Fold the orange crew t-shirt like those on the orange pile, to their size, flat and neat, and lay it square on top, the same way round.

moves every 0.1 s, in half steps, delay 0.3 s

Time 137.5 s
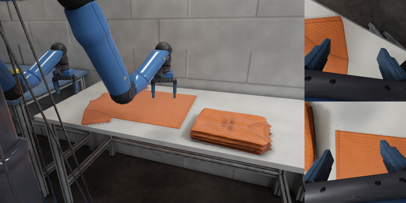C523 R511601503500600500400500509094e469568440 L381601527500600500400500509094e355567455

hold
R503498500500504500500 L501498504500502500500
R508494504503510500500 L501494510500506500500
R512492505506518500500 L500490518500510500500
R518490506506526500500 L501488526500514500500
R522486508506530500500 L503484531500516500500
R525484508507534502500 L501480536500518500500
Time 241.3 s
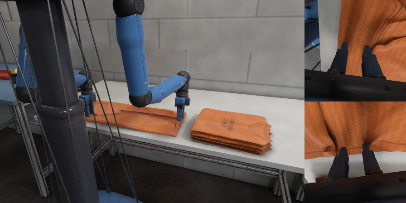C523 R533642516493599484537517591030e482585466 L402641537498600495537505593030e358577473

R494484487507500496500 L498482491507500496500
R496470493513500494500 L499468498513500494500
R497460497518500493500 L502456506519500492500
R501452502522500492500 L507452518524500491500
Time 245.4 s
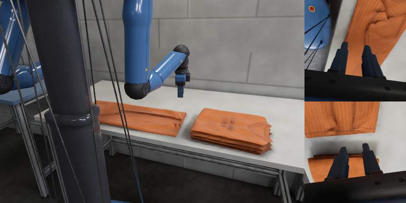C523 R534605517503598517516483597030e486567446 L403603517505596528515471595030e365552429

B476460560
B475459561
B474458562
B474458563
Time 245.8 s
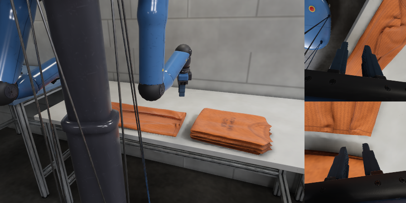C523 R536605521499598517498483598030e501567442 L407603497500596529498471596030e384552404

B474458563
B475458563
B475459561
R501500502 B476460559
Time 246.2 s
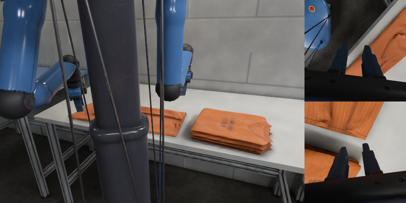C523 R536605524496598517479483596030e517567440 L415603476494596528479471594030e410552380

B477461558
B478463555
B478466551
B480468548
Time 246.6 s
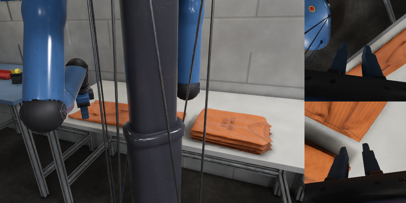C523 R537604529493598516461482590030e533567442 L426602458489596527462471588030e440552363

B481471545
B483474540
B485477535
B488480530
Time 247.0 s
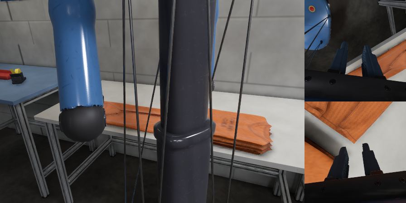C523 R536605532490598515448482584030e546567446 L437602445485596525449471581030e465552354

B489484525
B491487519
B494491514
B497495508
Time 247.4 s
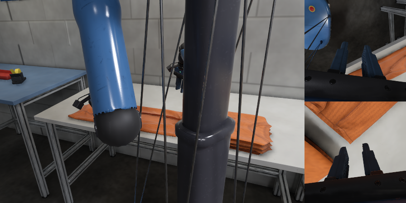C523 R535605534489598514440483578030e553567449 L445602438483596523442471576030e482552350

hold
hold
hold
hold
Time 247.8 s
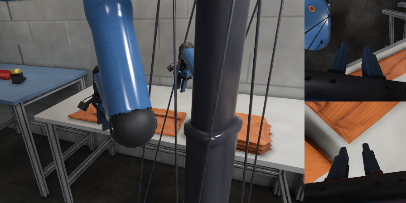C523 R535605534489598513438482576030e555567450 L448602436482596523440471574030e487552349

hold
hold
B495498500
B486493500
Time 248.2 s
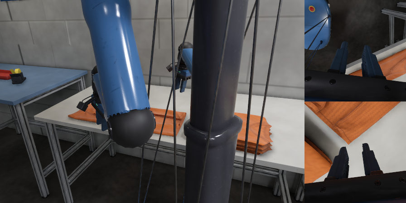C523 R535605534489598513438483577030e555567450 L447603436482596523440471575030e487552349

B477489500
B476489500
B485493500
hold
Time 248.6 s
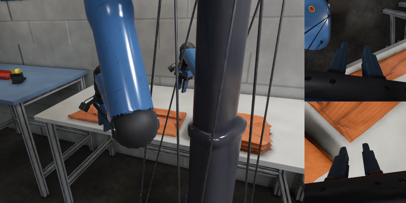C523 R539605532489599513438483577030e561567448 L452603434483596522440472575030e492553346

hold
hold
hold
hold
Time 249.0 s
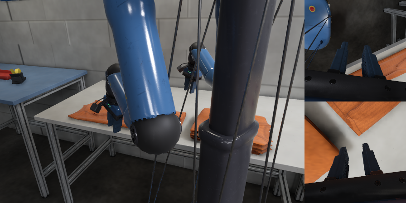C523 R546604529488598514438482576030e565567445 L458602431482596523440471574030e496552344

hold
hold
hold
hold
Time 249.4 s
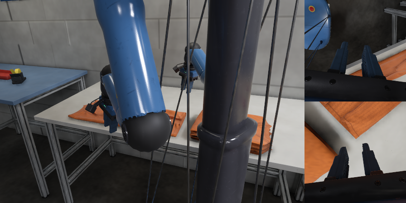C523 R544605530489598513438483577030e564567446 L457603432482596523440471575030e496553344

hold
R497504503 L505502509500498497500
R500506500502496499503 L516502516502496496503
R500508500502494496500 L522502520503496495500
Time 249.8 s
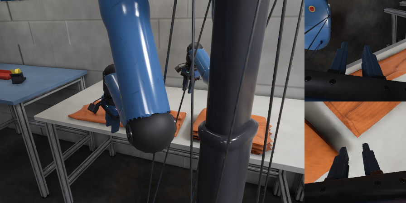C523 R544605530489598513438483577030e565567446 L457603432482596523440471575030e496552344

R500512503502494496506 L527502527505496493506
R495516507502494496500 L530506535504494492500
R492518506503494495509 L531510540504492489504
R492518506503492495500 L533512543505492488500
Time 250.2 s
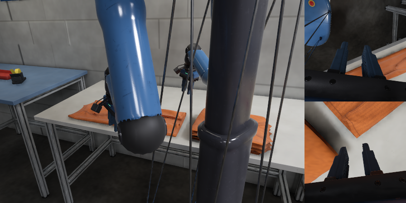C523 R544607530491599514435483574030e565567446 L461603436485596524436472572035e490554345

R494520505502490493513 L539512543505492488503
R494520505502492493500 L542512543505492488500
R495520507503492495503 L542512543505490488503
R495520507503490495500 L542514543505490488500
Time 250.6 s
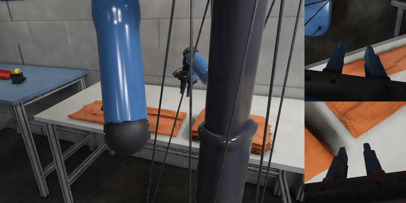C523 R542611531494599515430485570043e565567446 L469606446492596527430475567042e482558351

R494520505503492495503 L540516542505492488503
R492520506503492495500 L539518540505492488500
R494520505502490493503 L539516540507492486503
R495520507502490493500 L539516540507492486500
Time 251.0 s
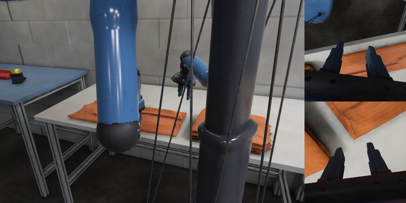C523 R541616533498598517425487565049e566567447 L478609456498595530423480560048e477562358

R495522507503492495503 L539518538505490488503
R494520505503492495500 L539518538505490488500
R494520505503492495500 L539520538505492488500
R492520506503492495500 L538520536505494491500
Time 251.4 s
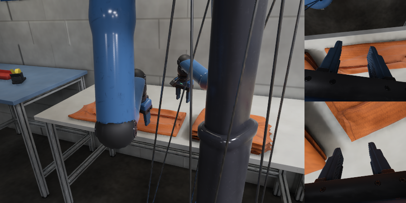C523 R540621534501598519420489559055e566567448 L487613465505594535417485554054e475564365

R494520505502490493500 L538522536504494492500
R495520507502490493500 L537524534502494493500
R495520507503492495500 L537526534502494493500
R494520508505492493500 L538528533504494492500
